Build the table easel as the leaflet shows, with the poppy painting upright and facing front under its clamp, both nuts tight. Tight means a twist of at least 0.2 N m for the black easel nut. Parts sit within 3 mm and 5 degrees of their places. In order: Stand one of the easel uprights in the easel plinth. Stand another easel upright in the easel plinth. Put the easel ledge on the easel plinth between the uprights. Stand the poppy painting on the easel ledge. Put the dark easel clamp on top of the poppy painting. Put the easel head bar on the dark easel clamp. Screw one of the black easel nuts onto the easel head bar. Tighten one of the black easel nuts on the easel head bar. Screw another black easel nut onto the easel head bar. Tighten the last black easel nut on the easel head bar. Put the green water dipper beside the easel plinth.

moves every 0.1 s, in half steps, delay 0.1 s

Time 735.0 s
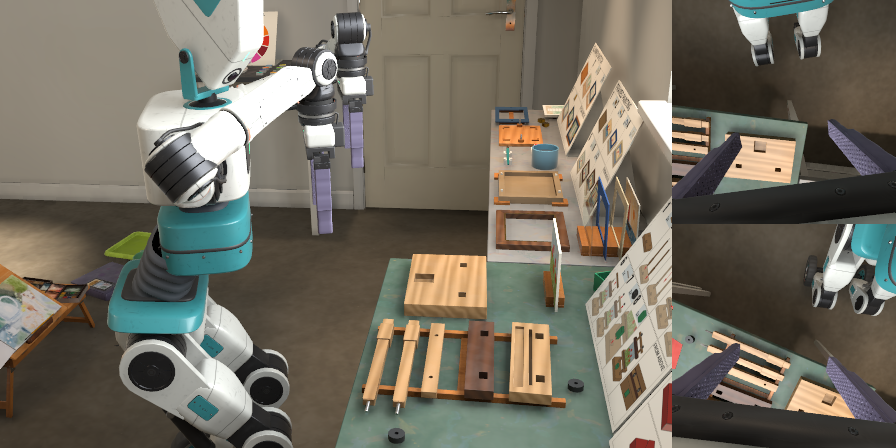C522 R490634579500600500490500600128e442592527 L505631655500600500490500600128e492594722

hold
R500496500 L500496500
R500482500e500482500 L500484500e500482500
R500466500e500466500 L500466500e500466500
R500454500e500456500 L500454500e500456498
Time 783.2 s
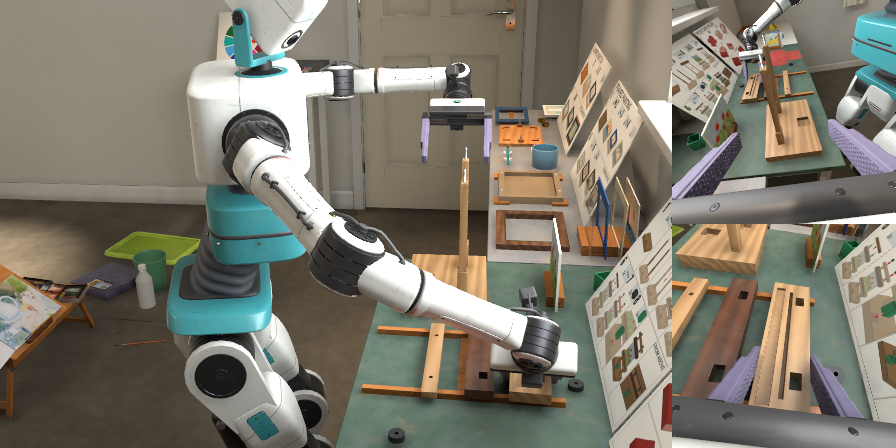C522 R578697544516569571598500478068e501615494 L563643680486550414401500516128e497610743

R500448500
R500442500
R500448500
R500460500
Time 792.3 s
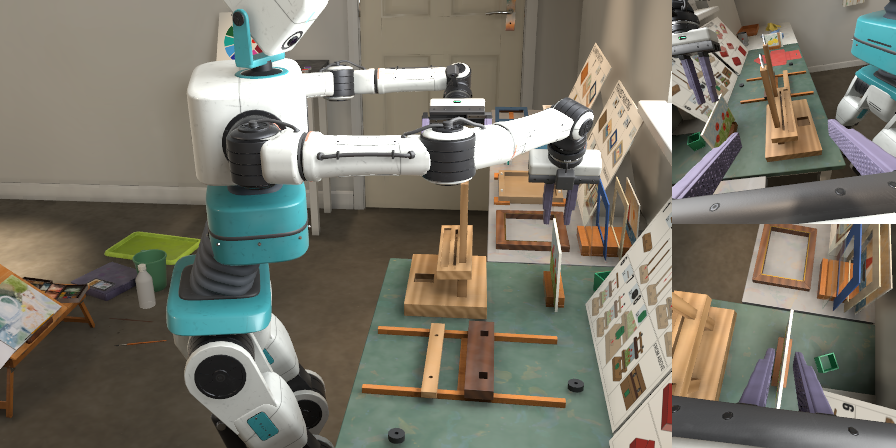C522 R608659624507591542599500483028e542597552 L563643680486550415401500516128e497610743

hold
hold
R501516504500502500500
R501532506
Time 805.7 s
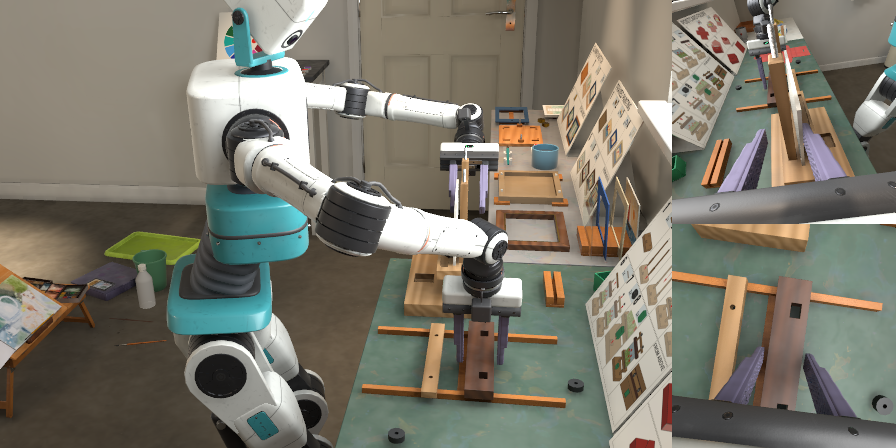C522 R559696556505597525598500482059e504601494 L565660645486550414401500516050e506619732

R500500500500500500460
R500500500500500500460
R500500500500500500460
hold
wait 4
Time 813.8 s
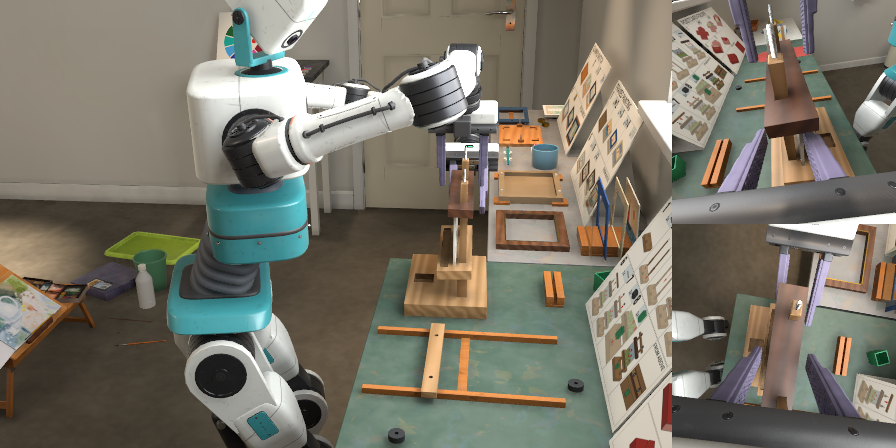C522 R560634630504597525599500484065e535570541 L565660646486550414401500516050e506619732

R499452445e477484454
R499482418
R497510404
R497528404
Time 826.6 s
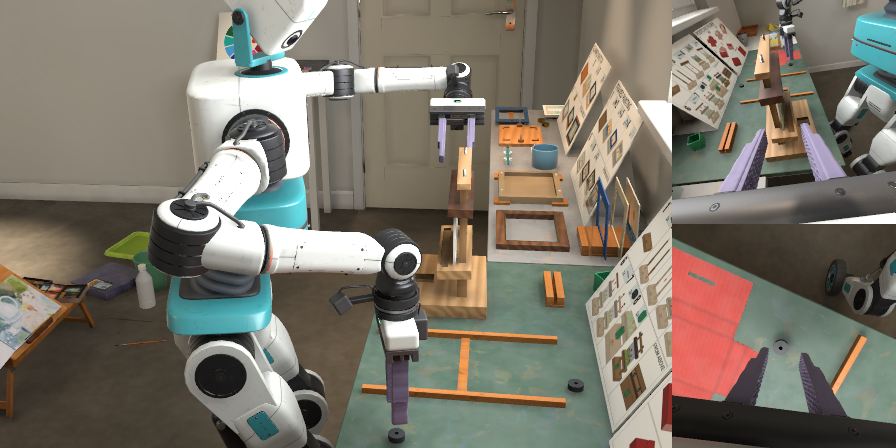C522 R518689507500600501490499600046e449601485 L563643680486550414401500516050e497610743

hold
hold
hold
R500514500
R500528500
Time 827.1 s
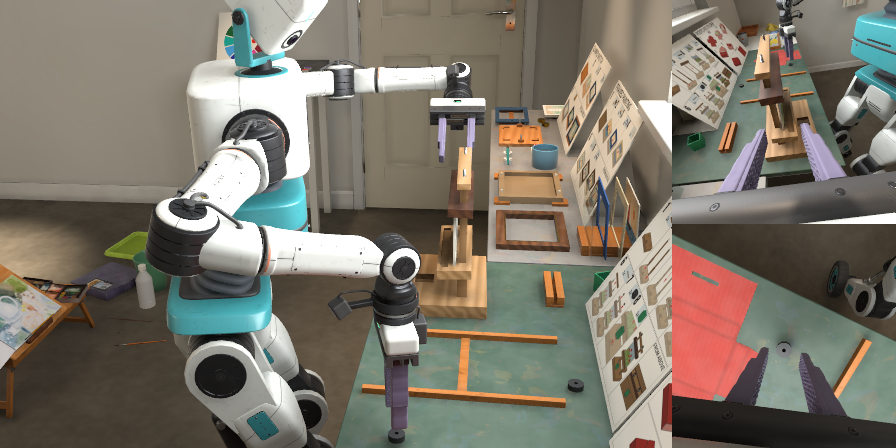C522 R518690506500600500490500600046e449601485 L563643680486550414401500516050e497610743

R500536500
R500538500500498498500
R500536500
R498528500
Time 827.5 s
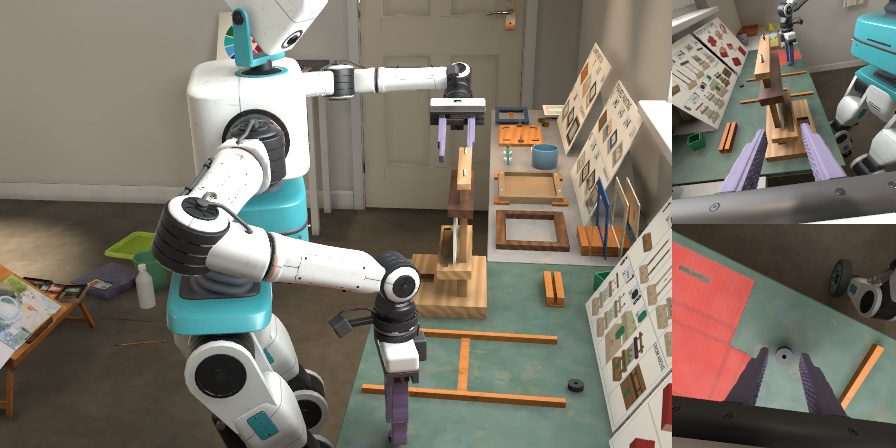C522 R518698506500600500489500599046e452600485 L563643680486550414401500516050e497610743

R500514500e504508501
R500504500
hold
R500500500500500500460
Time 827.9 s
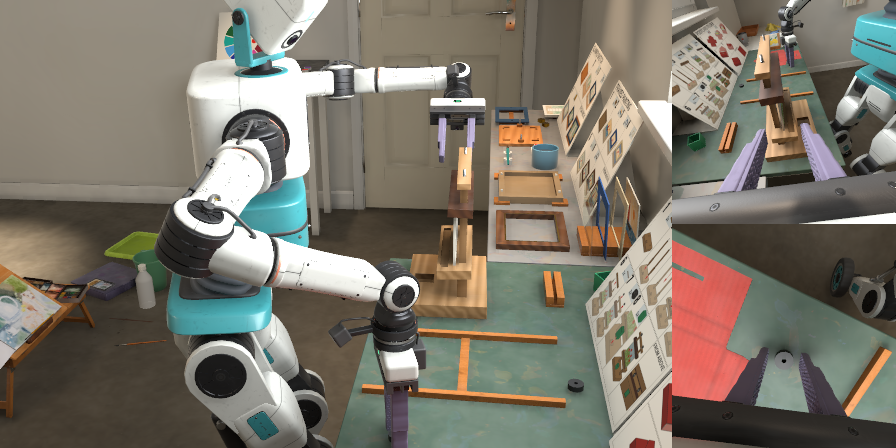C522 R518700506501600500489500599046e453601485 L563643680486550414401500516050e497610743

R500500500500500500460
R500500500500500500460
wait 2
R500500500500500500473
R500496500
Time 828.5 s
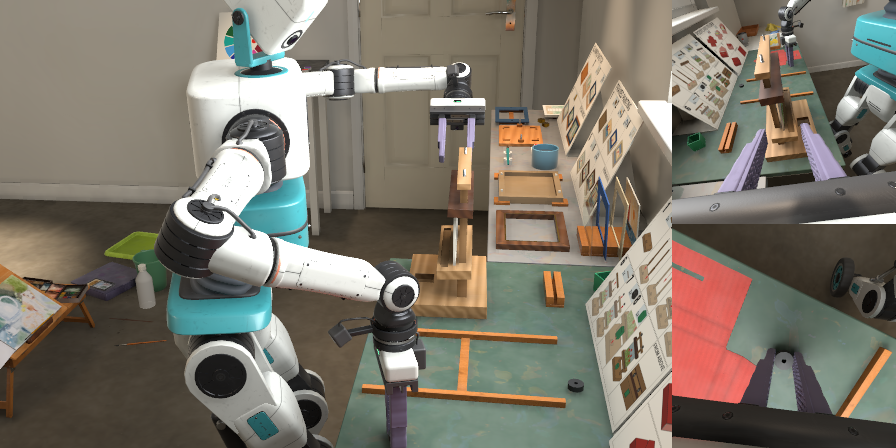C522 R518700506501600500489500599026e453601485 L563643680486550414401500516050e497610743

R500482500
R500466500
R500450502
R500444500
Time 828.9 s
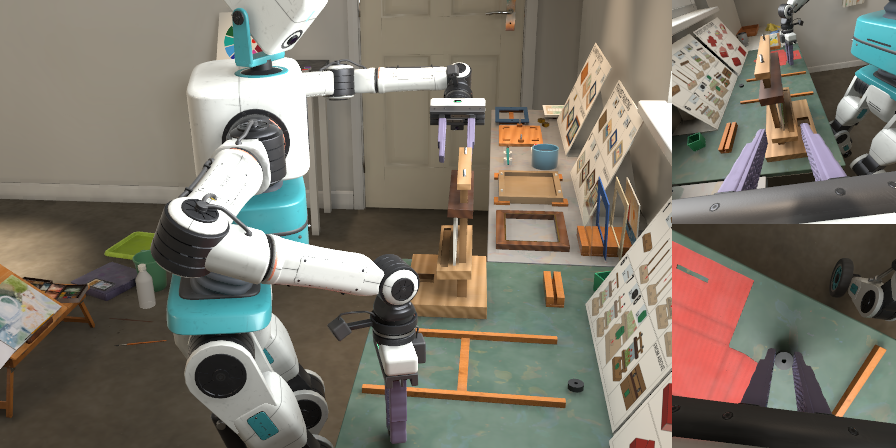C522 R518695506501600500489500599026e449601485 L563643680486550414401500516050e497610743

R500452500
R500464500
R500480500e494506501
hold
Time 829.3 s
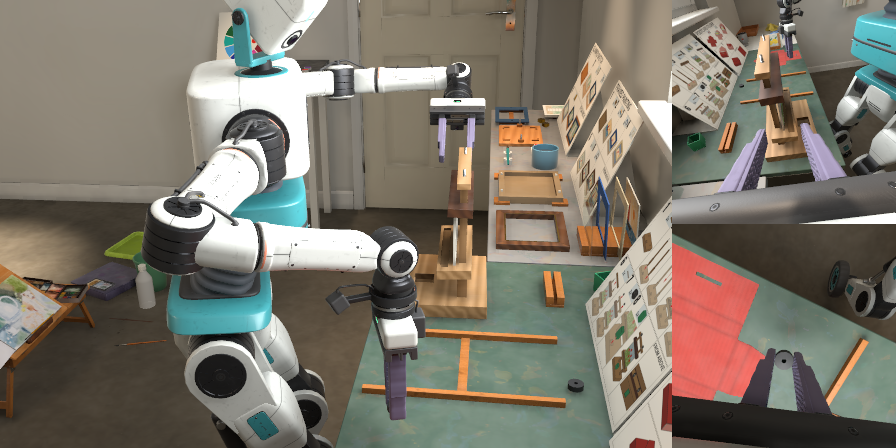C522 R518685506501600500489500599026e447601486 L563643680486550414401500516050e497610743

hold
hold
R508488517500498500500
R515474537500492500500
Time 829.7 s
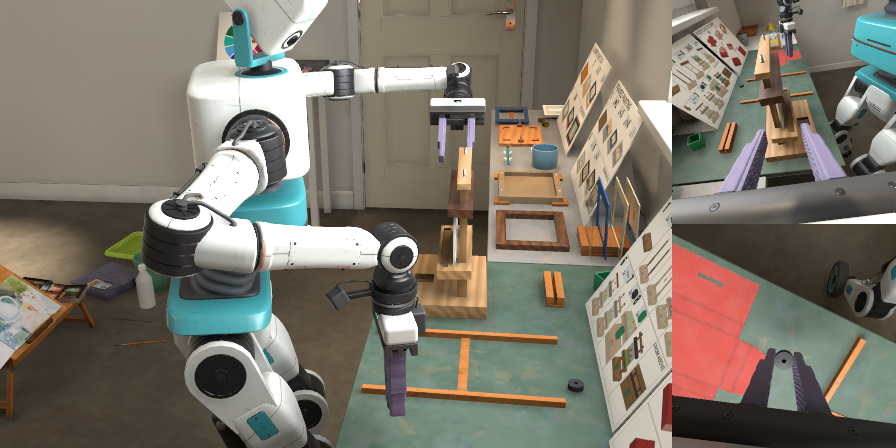C522 R518685507501600500489500599026e448602486 L563643680486550414401500516050e498610743

R522458558498486500500
R528446573500484500500 L500500500
R530440581500484502500
R531440583500482502500
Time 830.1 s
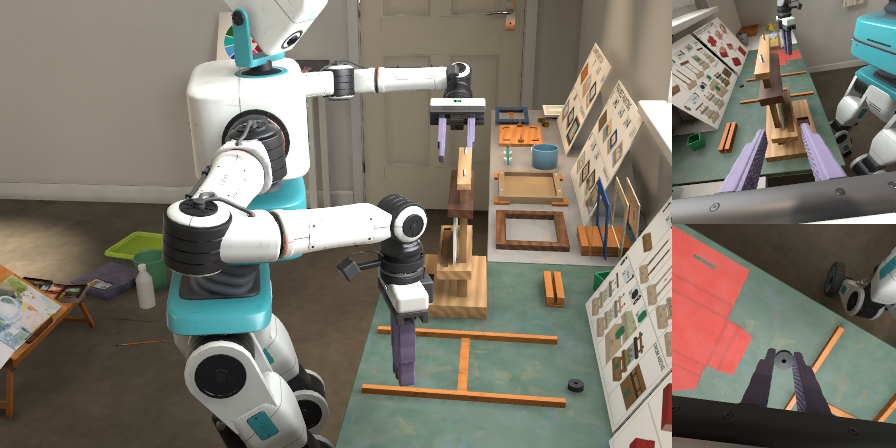C522 R523675520501600499479501598026e460601484 L563643680486550415401500516050e497610743

R531440585502482501500
R531440585502482500500
R532438583500482500500
R532438583500480500500
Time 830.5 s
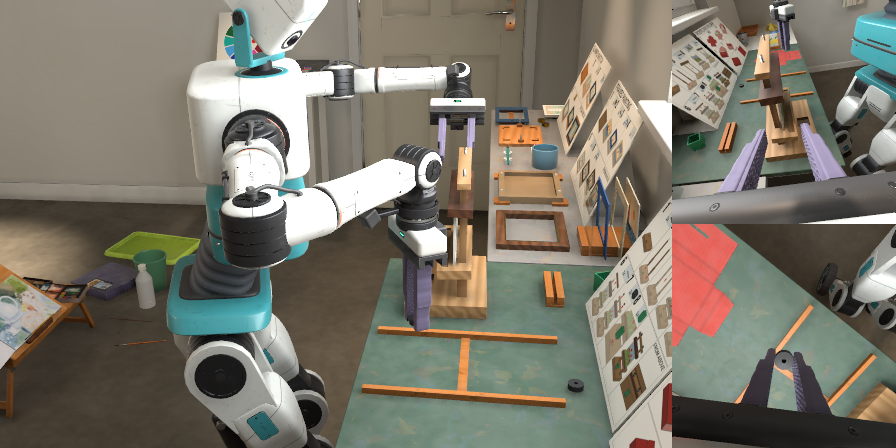C522 R530661539501600499466501594026e481598485 L563643680486550415401500516050e497610743

R533440585502480501500e601466533
R531440585502482501500e596458540
R532438583502482500500e590458548
R531440585502482500500e586458557
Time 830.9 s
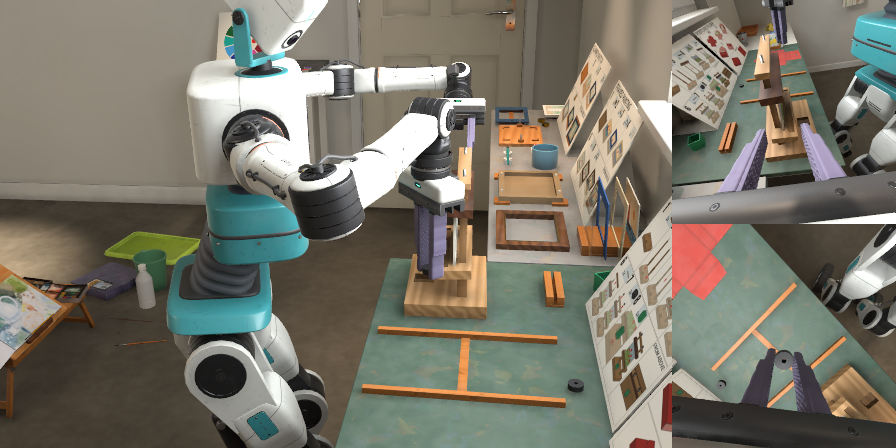C522 R537647557500600499453500588026e503589494 L563643680486550415401500516050e497609743

R531440585500482500500e581458563
R532440583500482500500e572456567
R533442585502482500500
R533444587502482500500
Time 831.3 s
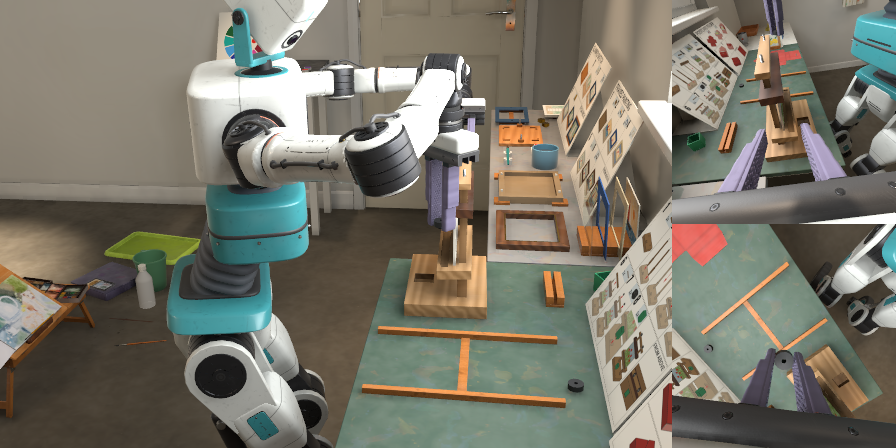C522 R544634575499600499441500581026e520580509 L563643680486550415401500516050e497609743

R534448589502482500500
R534450590501482498500
R533456593500480498500e538464589
R534462590501482498500
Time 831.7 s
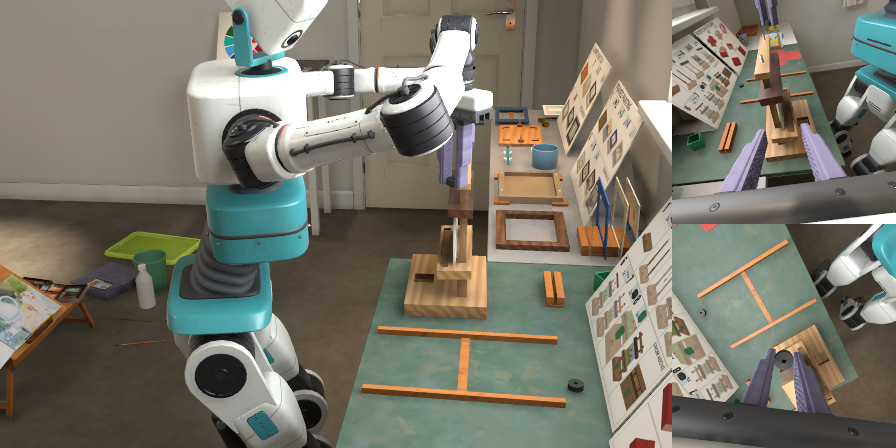C522 R552623595499600499430500571026e531572529 L563643680486550415401500516050e497609743

R532478579502484500500
R525496562502488500500
R515518537501494498500
R506530515
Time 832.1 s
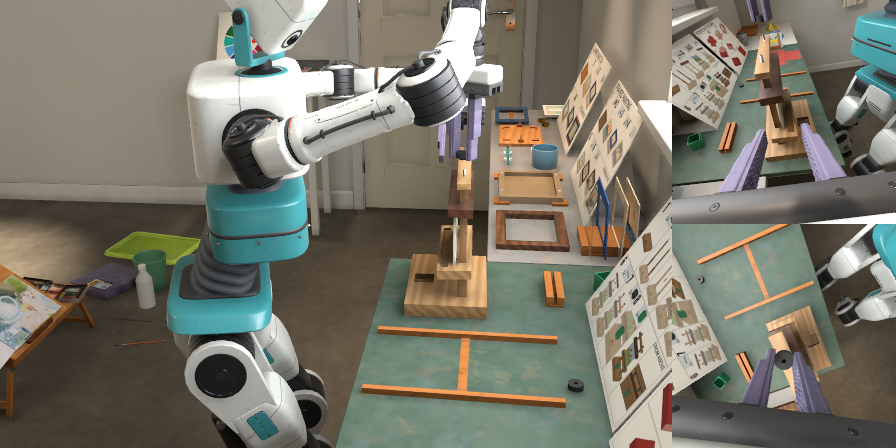C522 R558619611499600500423500563026e535571542 L563643680486550415401500516050e497609743

R502524501
R500510498500498500500
R500500500
R500498500500500500500
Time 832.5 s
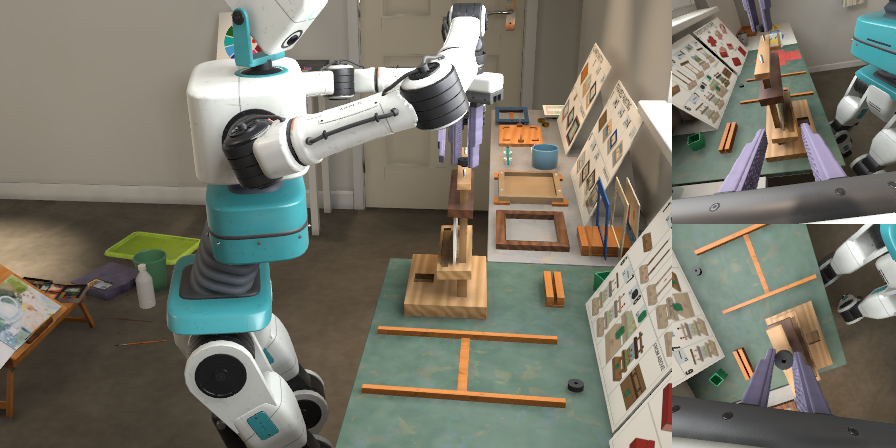C522 R558623612500600500422500563026e536572542 L563643680486550414401500516050e497609743

hold
hold
R500502500
R502506500
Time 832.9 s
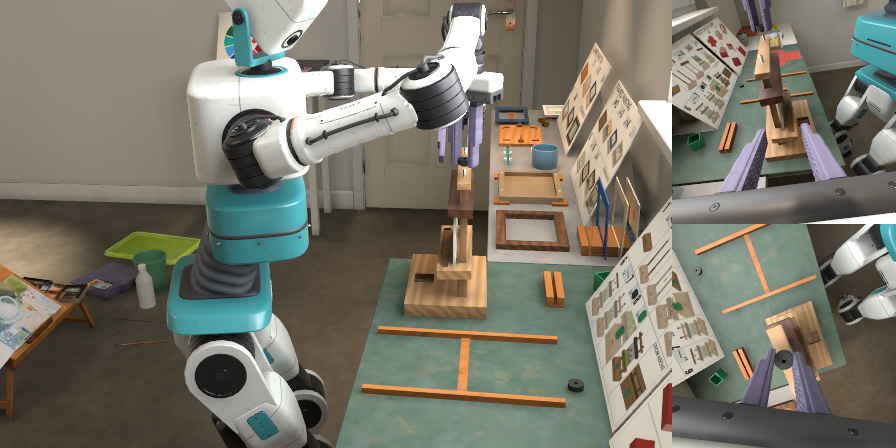C522 R558623612500600500422500563026e536572542 L563643680486550414401500516050e497609743

R502512500
R500516500
R500520498
R500518498
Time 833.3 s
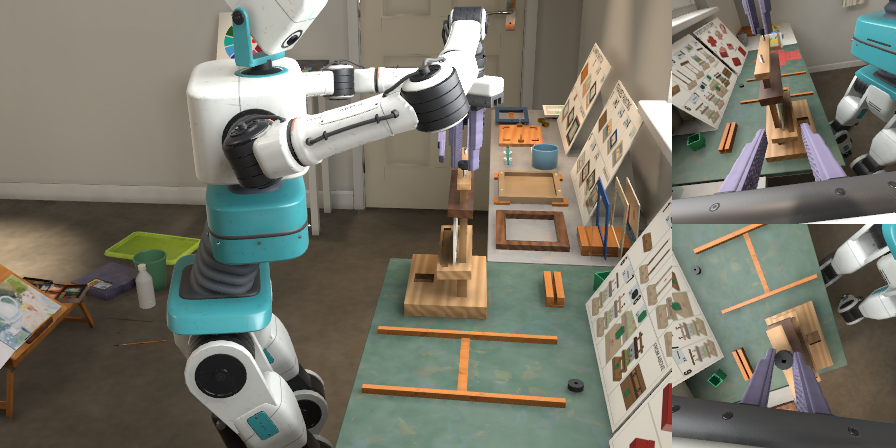C522 R558626612500600500422500563026e536574541 L563643680486550414401500516050e497609743

R500510500
hold
hold
R500502500500544500500e496488499
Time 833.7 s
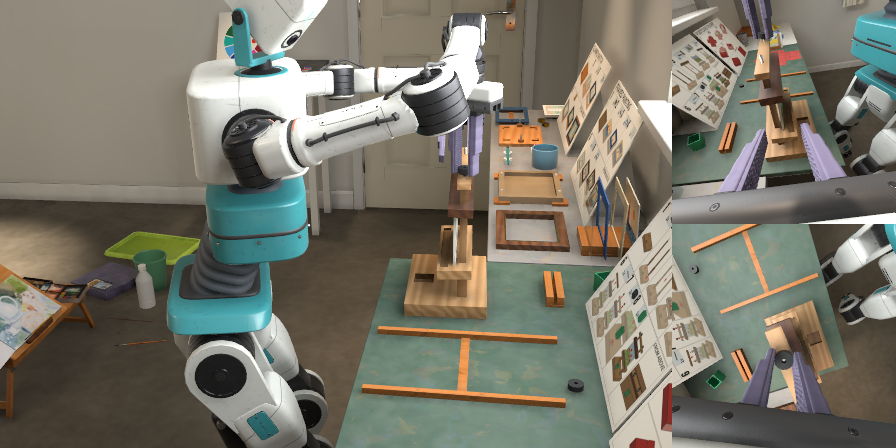C522 R558627612500600500422500563026e536574541 L563643680486550414401500516050e497609743

R500502500500588500500
R500502500500604500500
R502502500500606500500
R502502500500606500500e492480500
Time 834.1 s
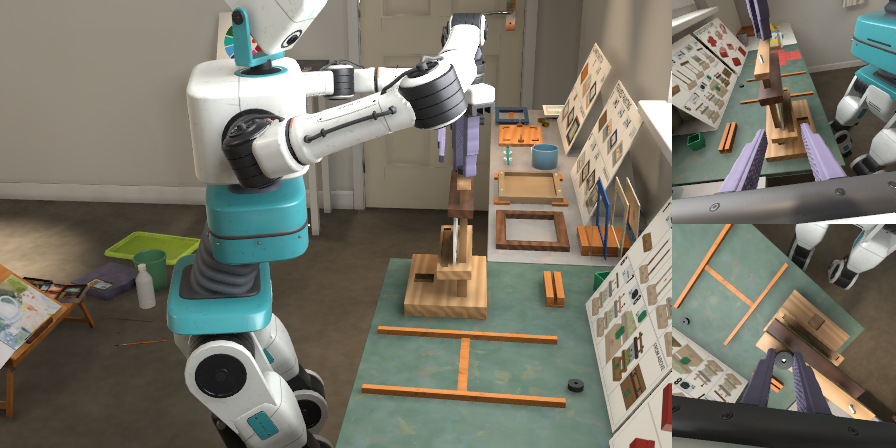C522 R558627612500600500483500599026e535571541 L563643680486550414401500516050e497609743

R500502500500606500500
R500502500500606500500
R500502500500604500500e490480500
R502502500500604500500
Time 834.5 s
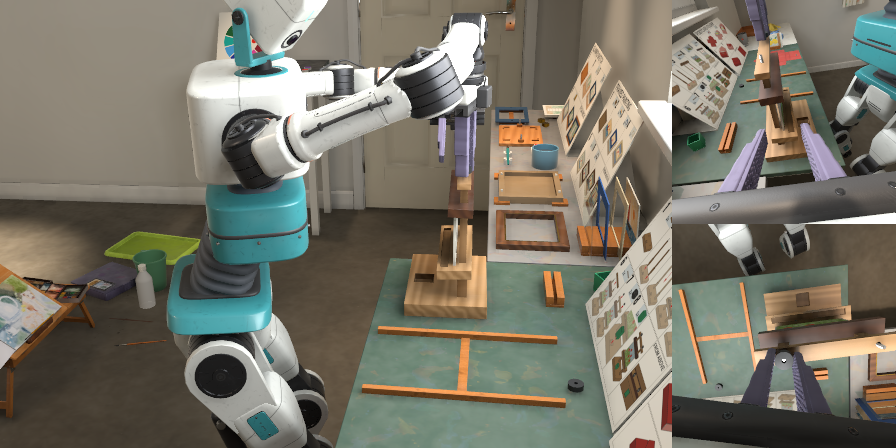C522 R558627612500600500559500581026e533567541 L563643680486550414401500516050e497610743

R502502500500606500500
R500502500500606500500e490478500
R500502500500606500500
R500502500500606500500
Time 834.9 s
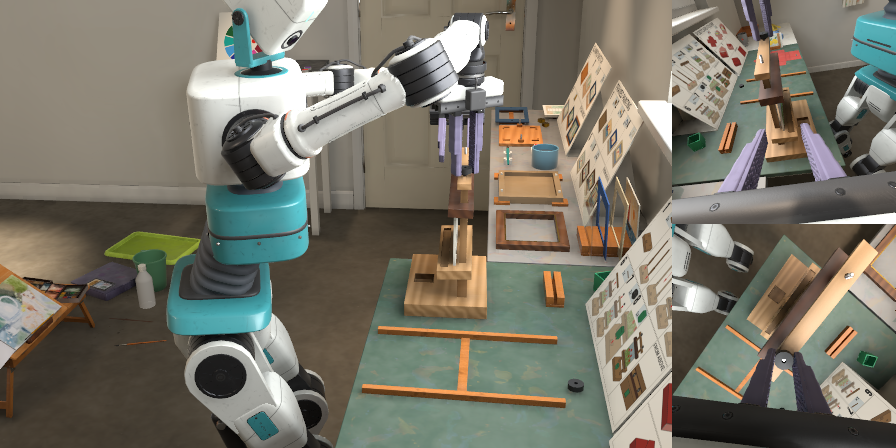C522 R558627612500600500599500514026e531562542 L563643680486550414401500516050e497609743

R500502500500604500500e486476503
R500502500500604500500
R500502500500606500500
R500502500500606500500
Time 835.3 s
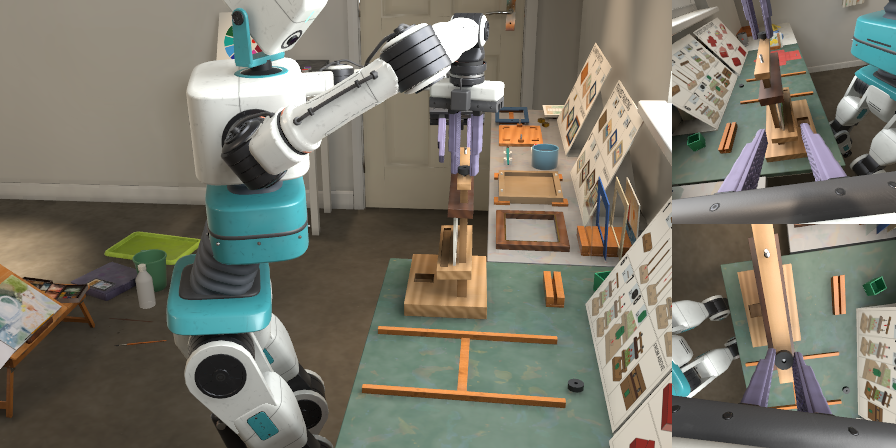C522 R558628612500600500579500439026e529557543 L563643680486550414401500516050e497610743

R500502500500606500500e483472508
R500502500500604500500
R502502500500604500500
R502502500500606500500
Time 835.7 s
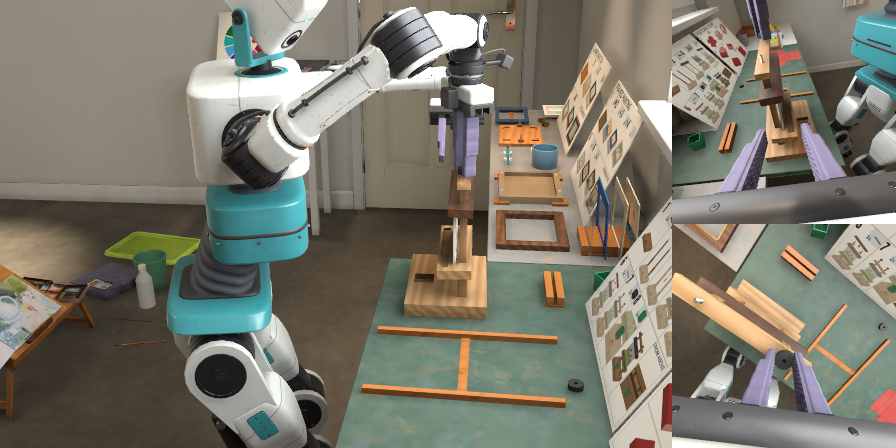C522 R558628612500600500512500401026e525552545 L563643680486550414401500516050e497610743

R500502500498606500500
R500502500498604500500e478470518
R500502498500604500500
R500502498500606500500
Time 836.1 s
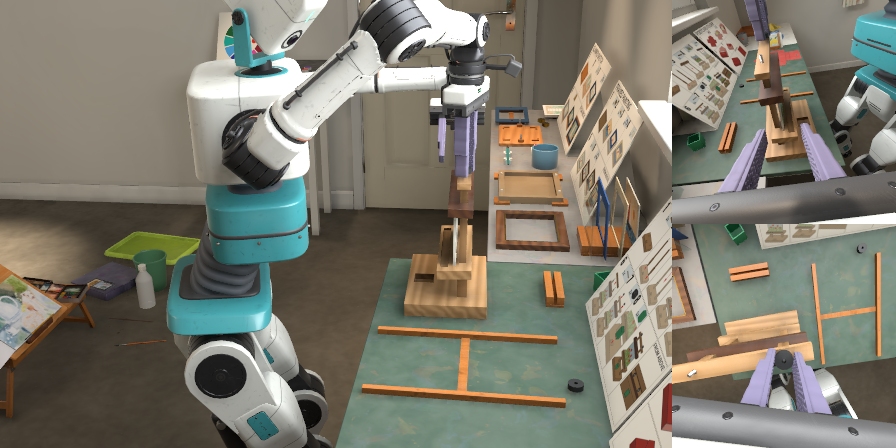C522 R558628612500600500437500422026e521546548 L563643680486550414401500516050e497610743

R500502500498606500500e489484513
R500502500498606500500
R502502500500598500500
R500502500500560500500
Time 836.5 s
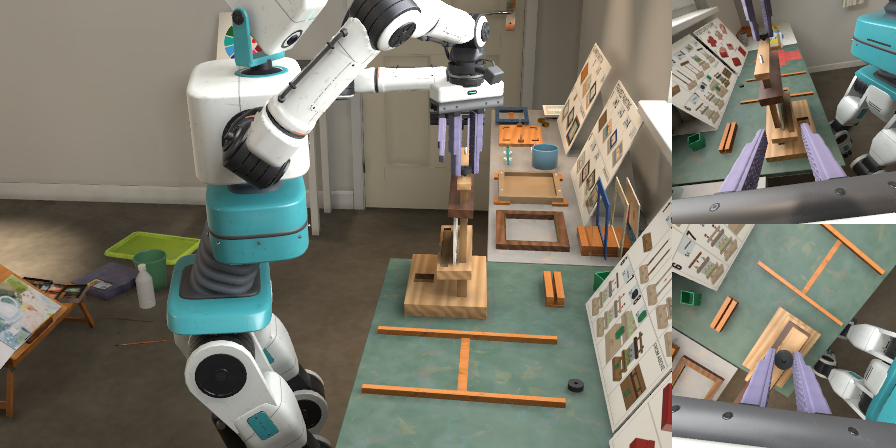C522 R558628612500600500401500489026e517542551 L563643680486550414401500516050e497609743

R500502500500522500500
hold
hold
R500502500500498500510
R500502500500498500509
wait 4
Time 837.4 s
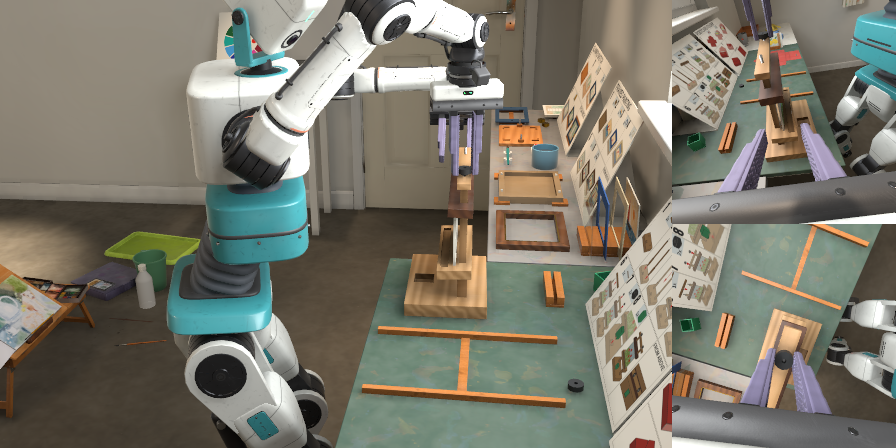C522 R558628612500600500400500499026e517541552 L563643680486550414401500516050e497609743

hold
hold
R500498500500492500500
R500498500500454500500
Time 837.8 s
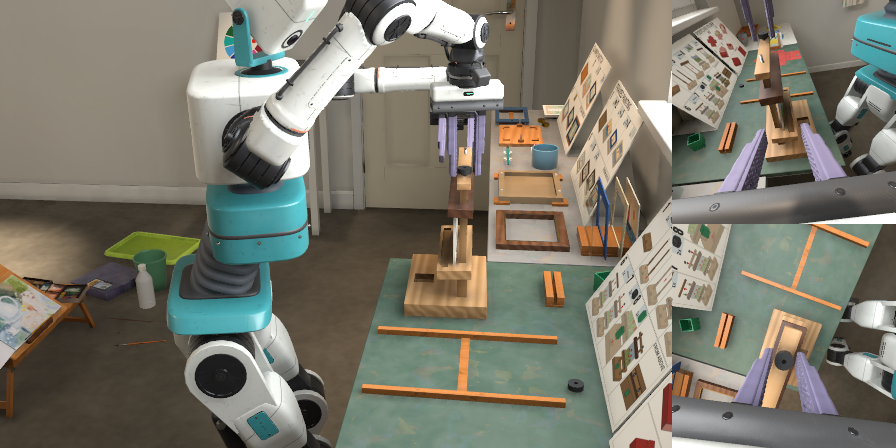C522 R558628612500600500400500498035e517541552 L563643680486550414401500516050e497609743

R502500500500412500500
R502502500500394500500
R500500500500392500500
R500500500500392500500
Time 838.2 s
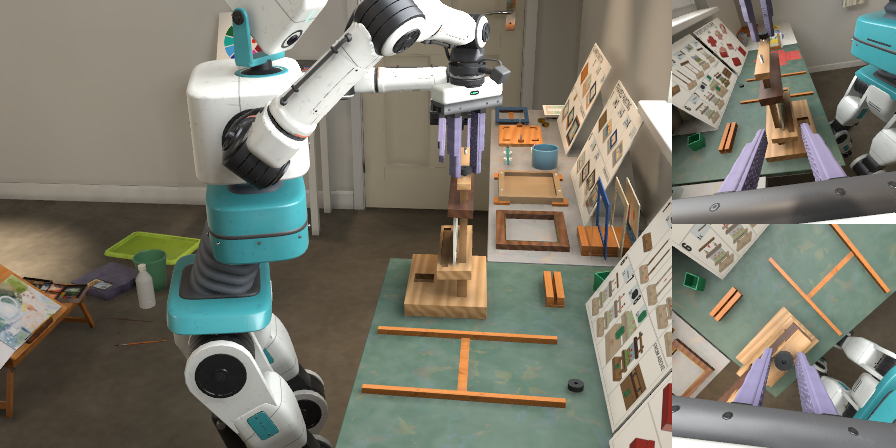C522 R558628612500600500421500439035e522547547 L563643680486550414401500516050e497609743

R500500500500392500500
R500500500500392500500
R500500500500392500500e514524490
R500500500500392500500
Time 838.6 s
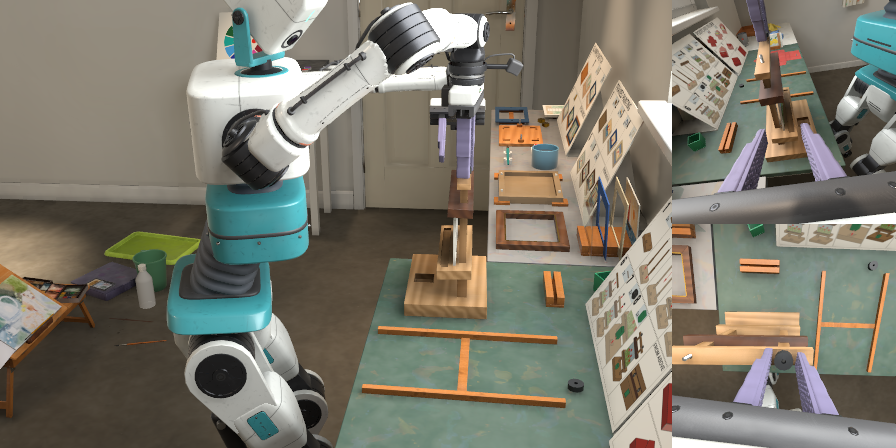C522 R558628612500600500491500400035e526553544 L563643680486550414401500516050e497610743

R500500500500392500500
R500500502500392500500
R500502500500392500500e513522493
R500502500500392500500
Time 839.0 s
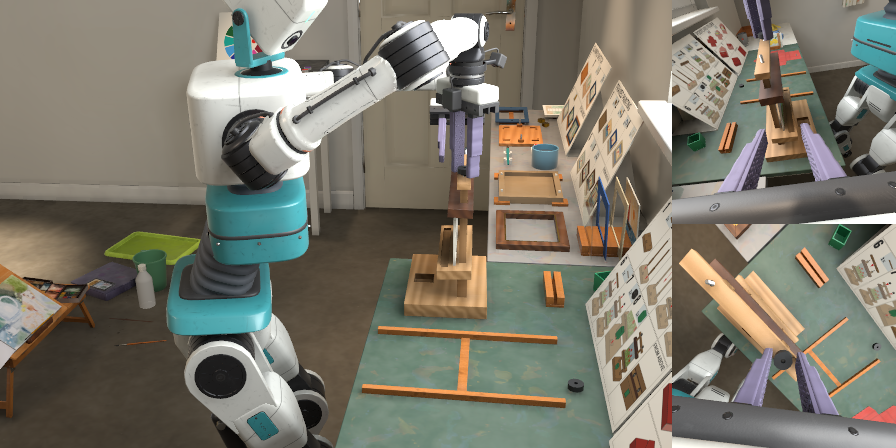C522 R558628612500600500567500426035e529559542 L563643680486550414401500516050e497610743

R498500500500390500500
R500500500500390500500
R500500500500392500500e510518498
R500500500500392500500
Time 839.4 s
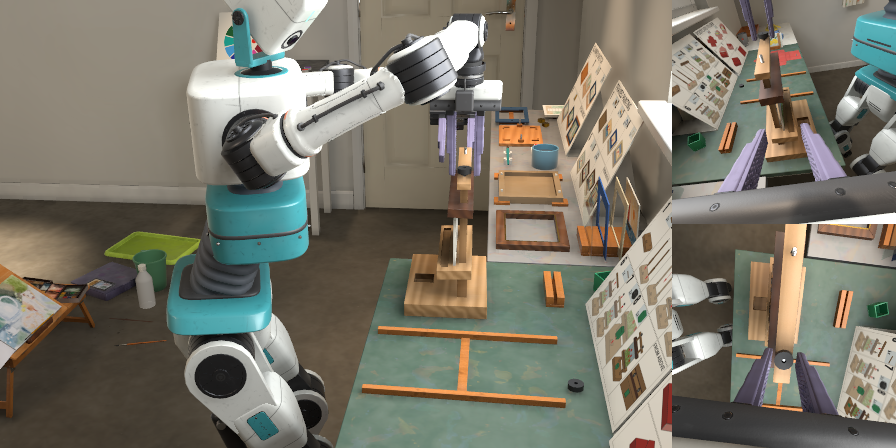C522 R558628612500600500600500499035e532564541 L563643680486550414401500516050e497610743

R500500500500392500500
R500502500499392502500
R500500500498392500500e507516502
R500500500500392500500
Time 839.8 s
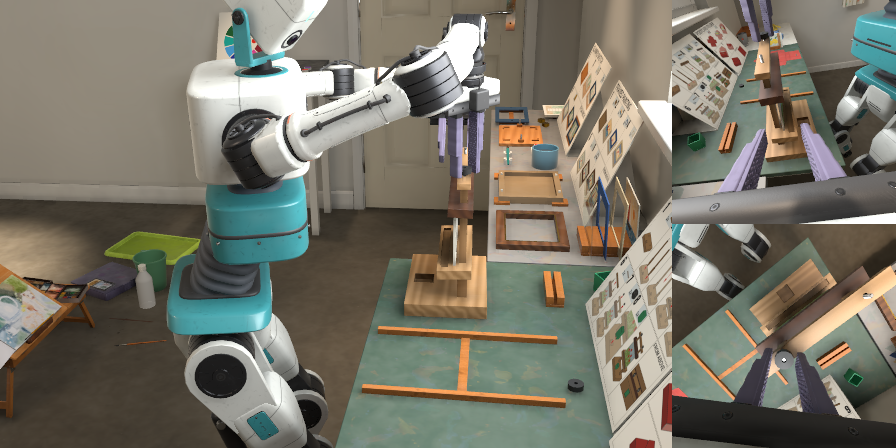C522 R558628612500600500569500572035e534569541 L563643680486550414401500516050e497610743

R500500500500392500500
R500500500500392500500
R500500500500392500500e506512501
R500500500500392500500
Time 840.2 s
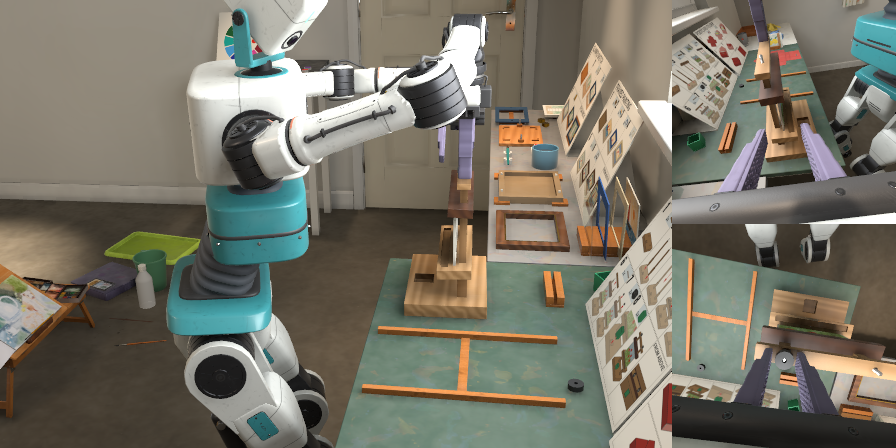C522 R558628612500600500494500600035e536573541 L563643680486550414401500516050e497609743

R500500500500390500500
R500502500498390500500
R500500502500400500500
R500500500500438500500e500504500
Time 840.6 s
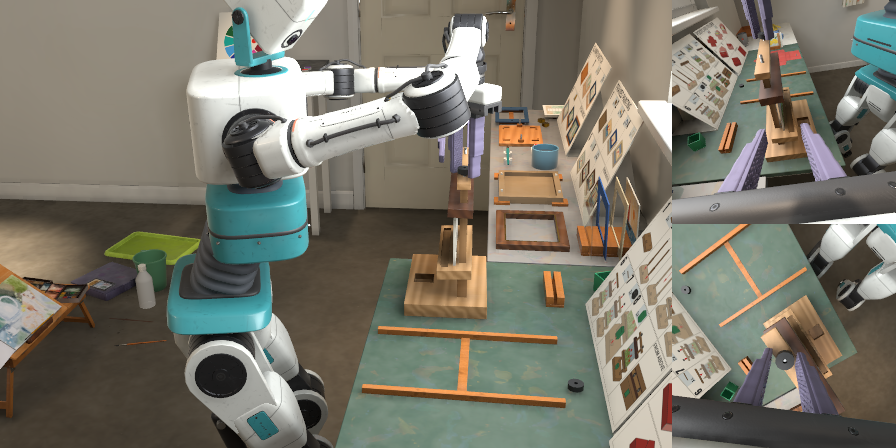C522 R558628612500600500423500564035e537577541 L563643680486550414401500516050e497609743

R500500498500478498500
R500500500
R500500500500500500465
hold
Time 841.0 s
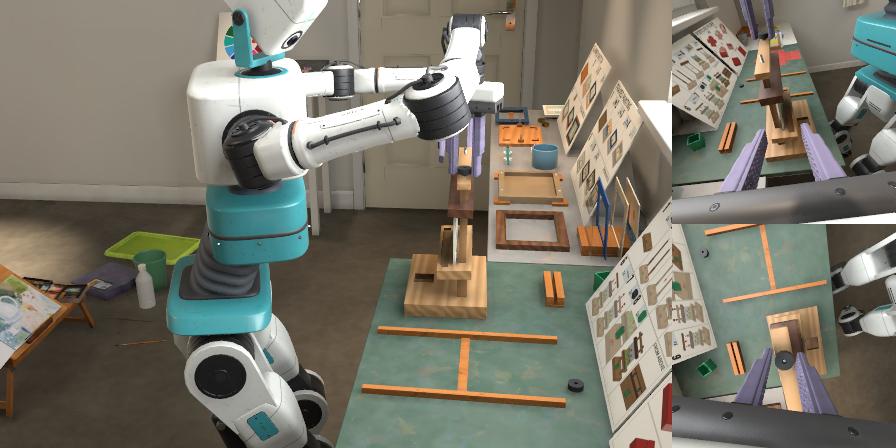C522 R558628612500600500412500548035e537576541 L563643680486550414401500516050e497610743

R500500500
hold
hold
hold
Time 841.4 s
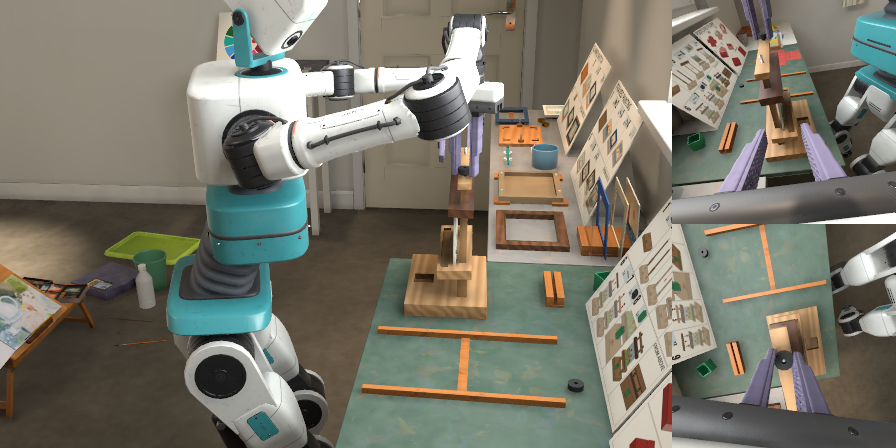C522 R558628612500600500412500548024e537576541 L563643680486550414401500516050e497610743

R500500500500508500500
R500500500500546500500
R500500500500586500500
R500500500500606500500
